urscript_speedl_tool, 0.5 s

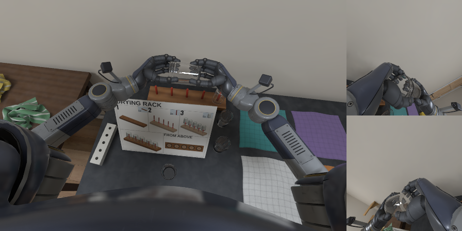R 67 393 344, -100 1 10, 10 0 100, 50, tips 15 12 125, 21 76 126, 3 77 126, -12 71 121, -28 72 110. L 6 388 350, 100 0 -9, -9 0 -100, 54, tips 15 -10 124, 21 -78 125, 4 -81 125, -12 -75 121, -28 -81 109. Base. Head 6 64. Camera 800, 0 90 43, 100 0 0

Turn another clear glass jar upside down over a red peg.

speedl(in_tool([0.000, 0.000, 0.000, 0.00, 0.00, 0.00]), a=5) # right
rq_move(163) # right
set_thumb([0.000, 0.000, 0.000]) # right
set_index([0.000, 0.000, 0.000]) # right
set_middle([0.000, 0.000, 0.000]) # right
set_ring([0.000, 0.000, 0.000]) # right
set_little([0.000, 0.000, 0.000]) # right
speedl(in_tool([0.000, 0.000, 0.000, 0.00, 0.00, 0.00]), a=5) # left
rq_move(30) # left
set_thumb([0.001, 0.076, 0.006]) # left
set_index([0.001, -0.061, 0.004]) # left
set_middle([-0.002, -0.049, 0.001]) # left
set_ring([-0.002, -0.057, 0.001]) # left
set_little([0.000, -0.036, -0.008]) # left
set_base([0.000, 0.000, 0.000])
set_head([0.00, 0.00])
